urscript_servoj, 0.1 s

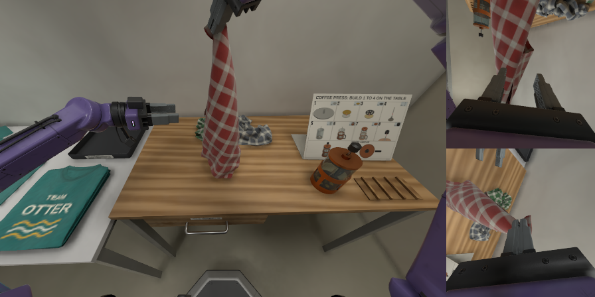R joints 146 13 79 60 -31 -91 125, 541 15 1367, 60 37 -71, 47 55 69, 2. L joints 111 73 81 108 -10 -44 -48, 539 158 1152, 37 -91 -19, 93 38 0, 52. Torso joints 684. Base. Head 0 45. Camera 132 0 1404, 71 0 -71, 0 -100 0
servoj([2.5508, 0.2278, 1.3859, 1.0528, -0.5426, -1.5862, 2.1806]) # right
rq_move(250) # right
servoj([1.9313, 1.2762, 1.4220, 1.8916, -0.1767, -0.7669, -0.8409]) # left
rq_move(115) # left
set_torso([0.684])
set_base([0.000, 0.000, 0.0000])
set_head([0.0012, 0.7870])

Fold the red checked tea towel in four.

servoj([2.5657, 0.2754, 1.3962, 1.1055, -0.5347, -1.6036, 2.1384]) # right
rq_move(251) # right
servoj([1.8957, 1.2394, 1.4436, 1.8479, -0.0965, -0.8265, -0.8999]) # left
set_base([0.000, 0.000, 0.0002])
set_head([0.0030, 0.7863])
